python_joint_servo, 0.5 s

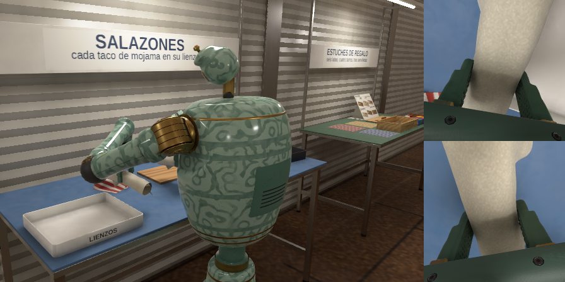R joints 54 19 -40 92 152 165 137, 494 -159 135, -1 0 -100, 21 -98 0, 50. L joints 62 28 -56 97 116 -140 -57, 476 151 136, 1 0 -100, -22 98 0, 50. Torso joints 403. Base. Camera -770 867 643, 70 -68 -24, -69 -72 2
right.servo_j([0.941, 0.334, -0.693, 1.603, 2.660, 2.880, 2.385])
right.gripper.move(0.050)
left.servo_j([1.075, 0.484, -0.969, 1.699, 2.026, -2.447, -0.999])
left.gripper.move(0.050)
torso.move(0.403)
base.move(0.000, 0.000, 0.000)

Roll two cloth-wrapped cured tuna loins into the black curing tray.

right.servo_j([0.987, 0.131, -0.688, 1.436, 2.530, 2.879, 2.693])
right.gripper.move(0.046)
left.servo_j([1.050, 0.603, -0.892, 1.691, 2.036, -2.442, -1.455])
left.gripper.move(0.046)
